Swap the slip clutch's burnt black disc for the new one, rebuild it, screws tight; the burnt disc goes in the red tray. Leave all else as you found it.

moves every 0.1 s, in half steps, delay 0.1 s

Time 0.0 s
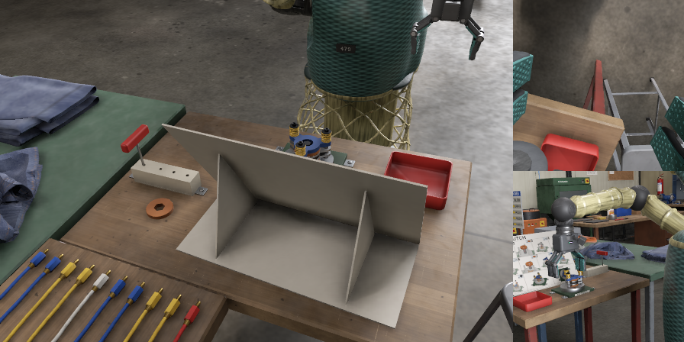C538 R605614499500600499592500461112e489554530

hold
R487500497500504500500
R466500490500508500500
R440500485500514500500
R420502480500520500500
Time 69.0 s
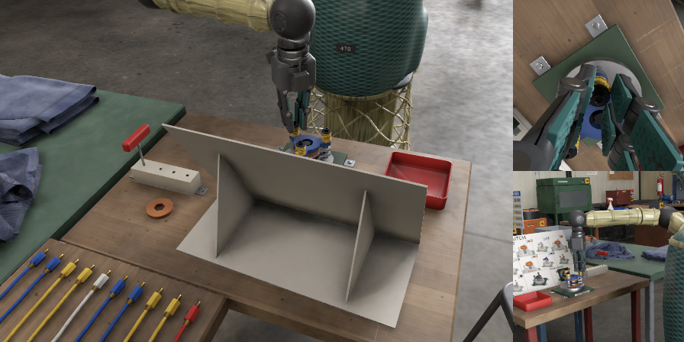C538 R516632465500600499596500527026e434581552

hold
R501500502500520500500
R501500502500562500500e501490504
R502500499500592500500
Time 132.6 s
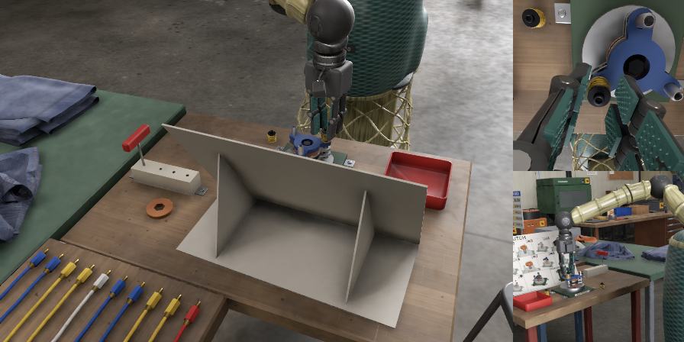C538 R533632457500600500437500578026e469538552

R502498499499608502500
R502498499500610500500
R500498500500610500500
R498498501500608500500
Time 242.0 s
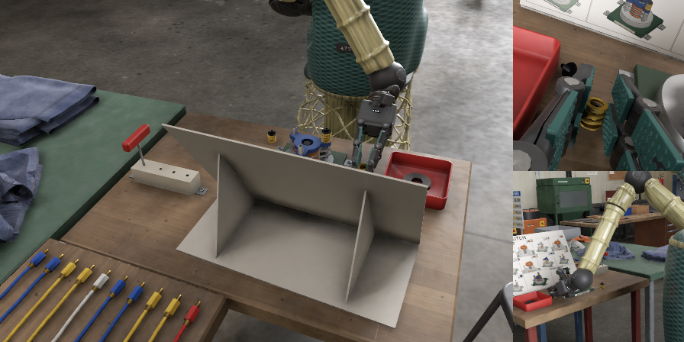C538 R553653450464542417408501540020e514534539

R501500502
hold
R501498502
R504484507
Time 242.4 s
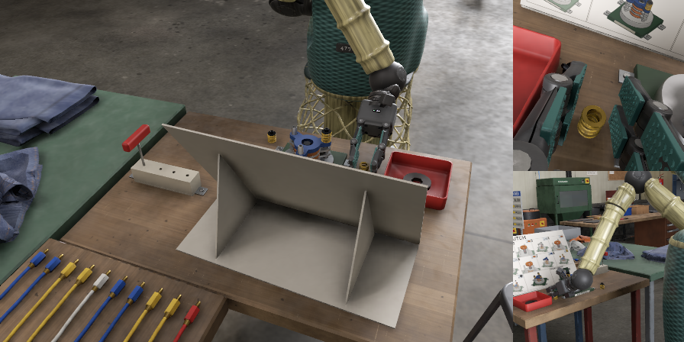C538 R554652450464542417408501540035e514534539

R506468515
R506462515510500497500e490468532
R502462508521502492500e471464539
R499466496536502482500e440474537
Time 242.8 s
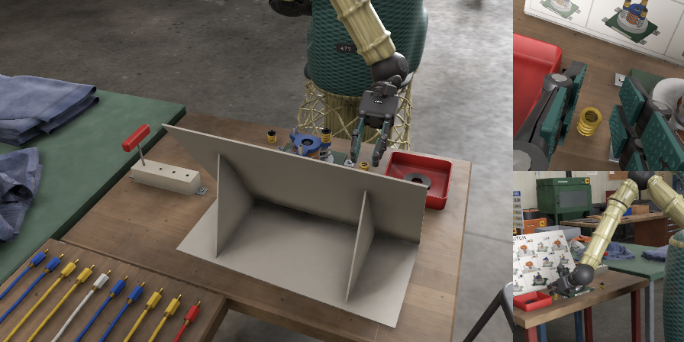C538 R555646452464546419408500540035e511527545

R496474485550504472500
R495482474554512463500
R495492468552520457500
R497498466552528455500
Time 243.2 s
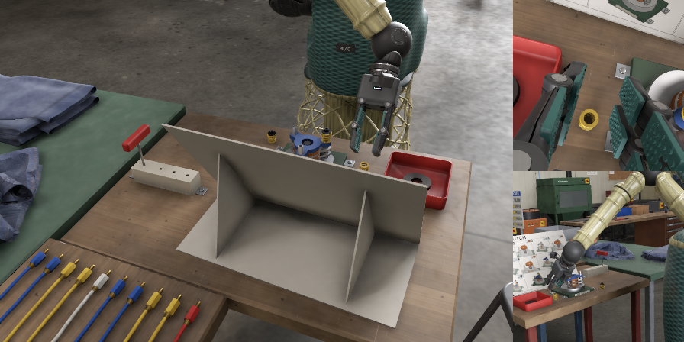C538 R554641448476582448413506550035e493530547

R494500464551536457500
R495502466541546462500
R497506468530556467500
R498508471520566476500
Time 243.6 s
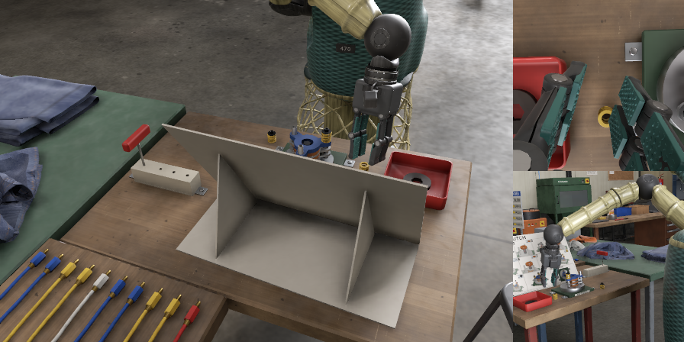C538 R553641441492598482438509578035e484546537

R497510474516570481500
R498508476513566486500
R496508478511560489500
R498508484511548493500
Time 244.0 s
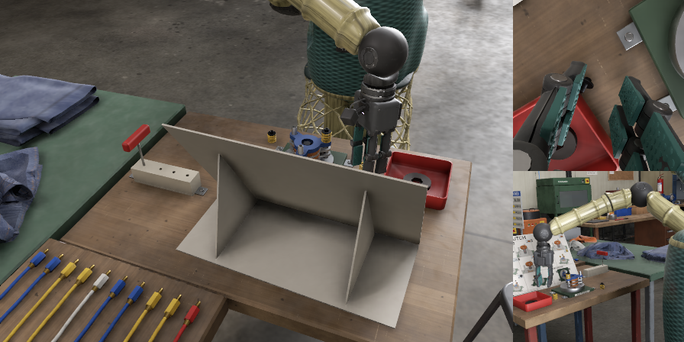C538 R552643436498600494480505598035e488551532

R497504488507534496500
R498500494504518499500
hold
hold
